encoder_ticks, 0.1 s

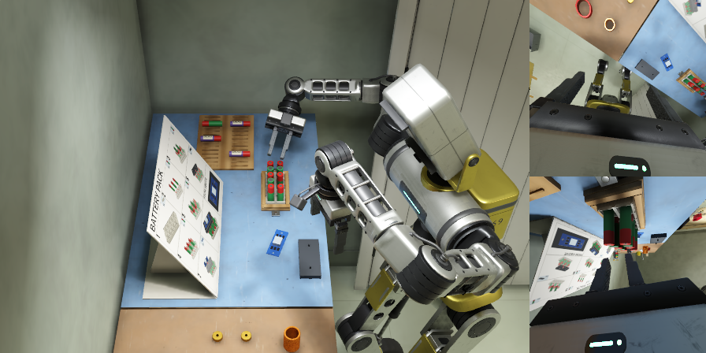R joints 114 129 -116 98 136 -77 79, 260 -470 108, 55 68 -48, -82 53 -20, 27. L joints 126 19 -87 96 -54 100 -98, 341 23 335, 0 0 -100, 0 -100 0, 110. Torso joints 409. Base. Camera 831 918 1484, -26 -67 -70, -93 36 0
3350,3511,728,3161,3596,1169,2950,27,3479,2262,1060,3142,1430,3184,929,110,409,0,0,2048

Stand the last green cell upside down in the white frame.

3348,3449,759,3102,3565,1114,2884,27,3479,2262,1060,3142,1431,3184,929,110,409,0,0,2048
